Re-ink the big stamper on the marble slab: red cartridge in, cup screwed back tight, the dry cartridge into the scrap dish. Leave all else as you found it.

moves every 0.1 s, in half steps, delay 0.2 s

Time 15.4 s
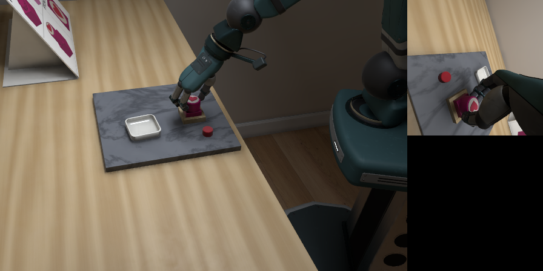C540 R499643451480589542429516432032t516523624i521570625m504569625e600542461

R506508503516478516500
Rt499511498
Rt500514497i500489498m500497499
Rt500515496i500488498m500496499
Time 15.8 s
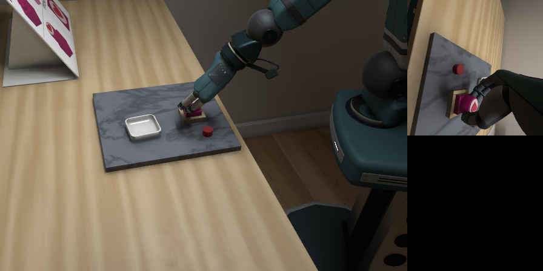C540 R499644451459578547442517421032t516523624i521570625m504570625e604542461

Rt500512497i500491498m500497499
Rt500504500i500497500m500499500
R500504504498504498500t500499500i500501500m500501500
R496502504490514487500t500497500i500503500m500504500
R493500505479530476500t500495500i500505500m500506500
R489500507466554468500
R487498508456576463500i500505500
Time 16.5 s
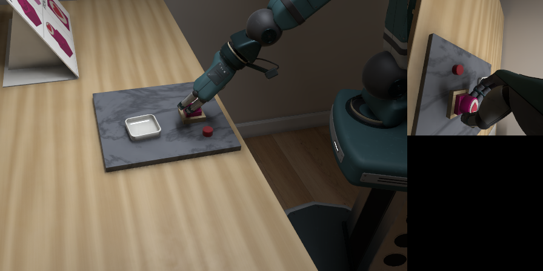C540 R499644451467583546438518424037t516520624i521572625m504572625e602542461

R487498510452590467500
R489496511453596477500i500501500
R495496513454596489500
R497498512455596495500
